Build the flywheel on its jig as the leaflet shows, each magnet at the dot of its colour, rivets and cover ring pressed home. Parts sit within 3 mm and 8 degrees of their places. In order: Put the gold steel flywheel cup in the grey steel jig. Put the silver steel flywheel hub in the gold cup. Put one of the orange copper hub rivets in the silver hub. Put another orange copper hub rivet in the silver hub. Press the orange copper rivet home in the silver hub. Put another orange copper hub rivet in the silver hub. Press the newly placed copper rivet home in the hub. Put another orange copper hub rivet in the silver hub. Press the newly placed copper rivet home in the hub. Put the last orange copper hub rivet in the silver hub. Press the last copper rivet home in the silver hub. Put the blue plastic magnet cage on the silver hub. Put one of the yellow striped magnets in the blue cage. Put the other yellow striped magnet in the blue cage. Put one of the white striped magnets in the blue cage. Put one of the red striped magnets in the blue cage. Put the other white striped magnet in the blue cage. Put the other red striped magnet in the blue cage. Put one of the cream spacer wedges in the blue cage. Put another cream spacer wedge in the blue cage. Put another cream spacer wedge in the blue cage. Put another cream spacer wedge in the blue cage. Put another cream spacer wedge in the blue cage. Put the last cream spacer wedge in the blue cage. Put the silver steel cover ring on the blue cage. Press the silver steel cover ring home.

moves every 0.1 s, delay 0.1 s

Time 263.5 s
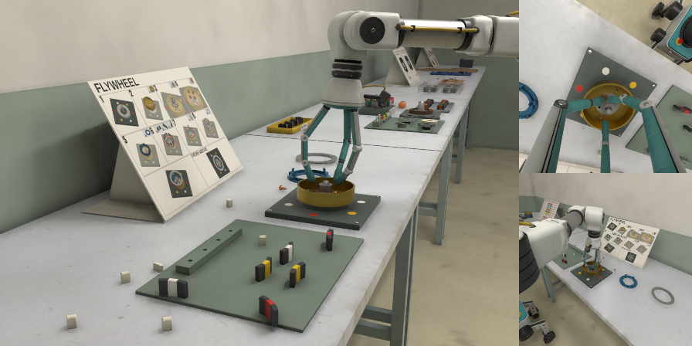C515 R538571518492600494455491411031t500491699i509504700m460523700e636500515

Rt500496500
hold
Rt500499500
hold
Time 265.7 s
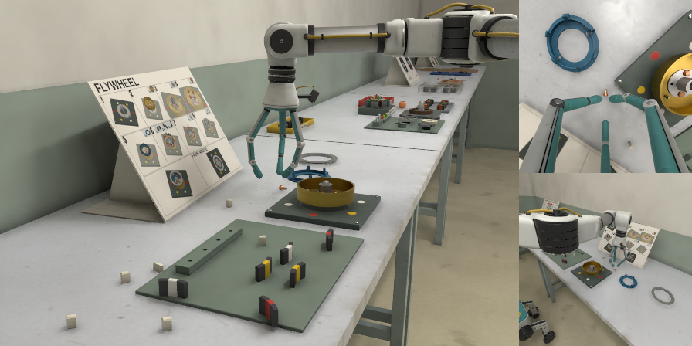C515 R511575548498600499485499401039t500485700i513507700m460523700e600500516

hold
hold
hold
hold
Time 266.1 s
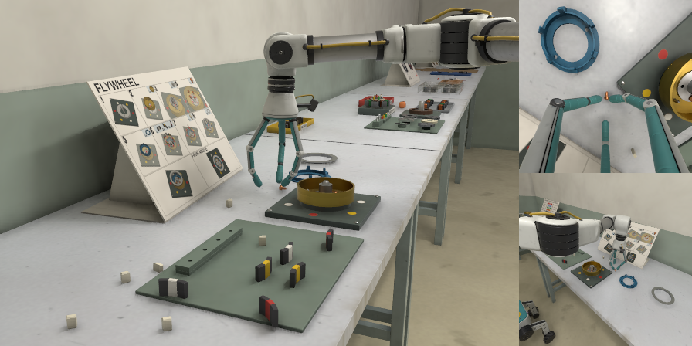C515 R511581549498600500485500401039t500485700i513507700m460523700e599502516

R501502497
R501505496
R501506497
R501505498
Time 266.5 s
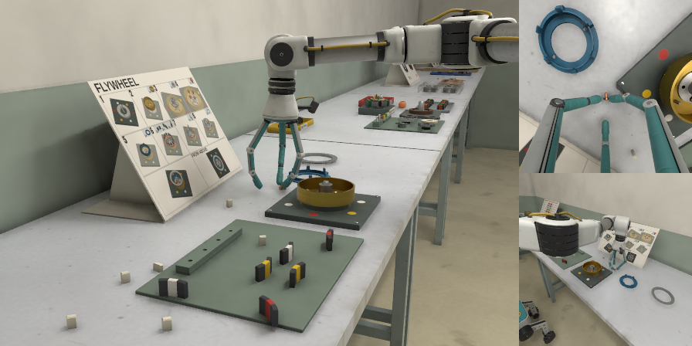C515 R511582548498600500485500401039t500485700i513507700m460523700e600502516

R501504499
R501504498
hold
hold
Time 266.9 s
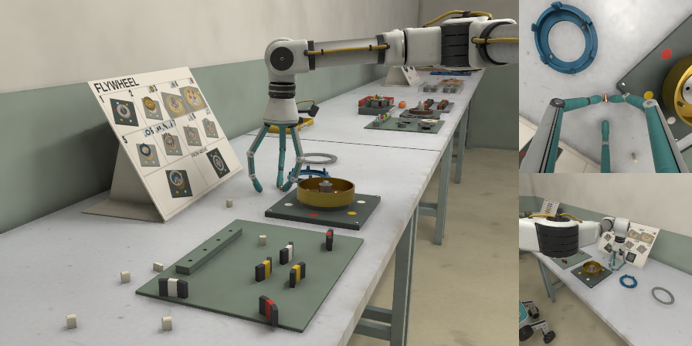C515 R511584548498600500485500401039t500485700i513507699m460523700e600503516

hold
hold
hold
R501500499
R501498499
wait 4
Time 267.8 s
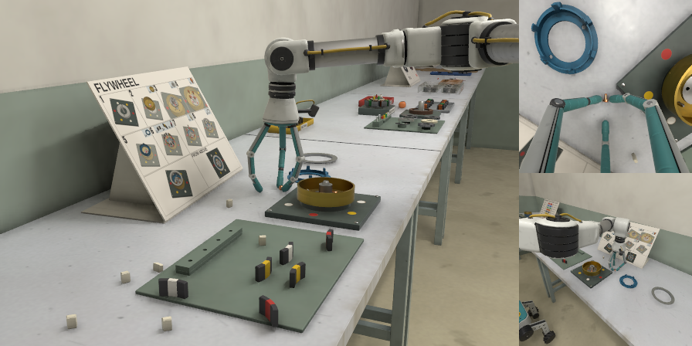C515 R511584548498600500485500401039t500485700i513508699m460523700e600503516

hold
hold
hold
R500498498500502500500
R500498498500504500500e496497499
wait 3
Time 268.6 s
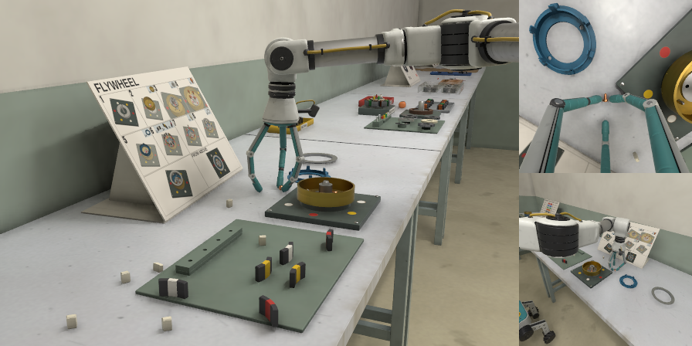C515 R511584548498600500482499402039t500485700i513508700m460523700e599502516

R500498499
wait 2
Rt500502500i498499500
hold
Rt500502500
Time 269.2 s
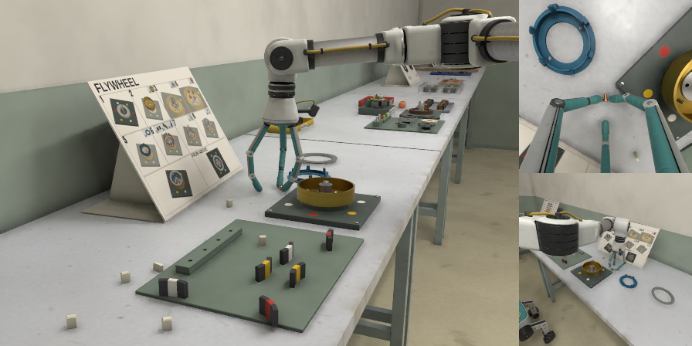C515 R511584548498600500482499402038t500485700i513507700m460523700e599502516

Rt500502500i498499500
Rt500503500
hold
Rt500503500i498498500
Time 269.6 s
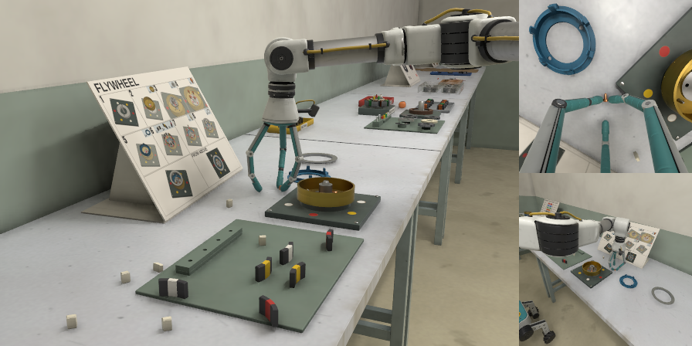C515 R511583548498600500482499402035t500488700i511507700m460523700e599502516

Rt500503499
Ri498497500
Rt500502499i498496499
hold
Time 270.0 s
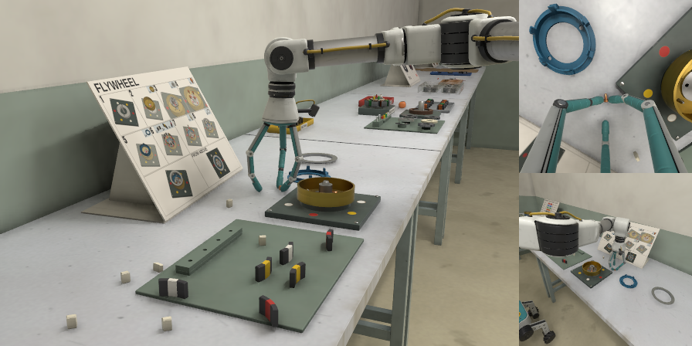C515 R511583548498600500482499402034t500489700i511507700m460523700e599502516

hold
R500497498
R500495498
R500493498
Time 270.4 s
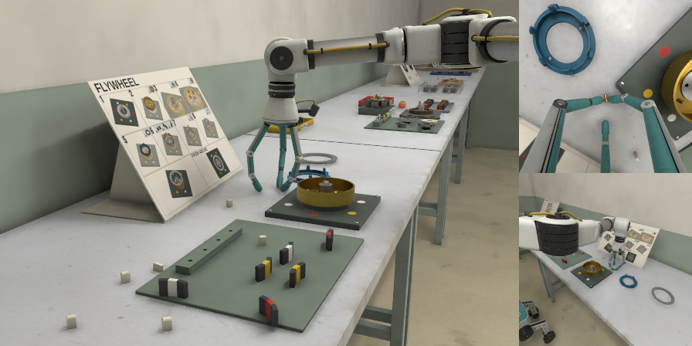C515 R511583548498600500482499402034t500489700i511506700m460523700e599502516

R501492498500501500500
R502492498499507502500
R503492497499513504500
R504493496499517506500
